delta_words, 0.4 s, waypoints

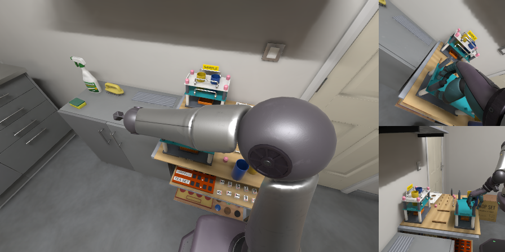R -119 503 417, 4 100 7, 28 -7 96, 26, tips 15 23 124, 26 65 126, 7 65 125, -10 42 57, -22 41 52. Base. Camera 1517, 0 75 66, 100 0 0

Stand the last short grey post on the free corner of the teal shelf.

R right 12 up 55 away 1 tipaway 0 open 47t500479500i498526500m500526500r500499507l500499506
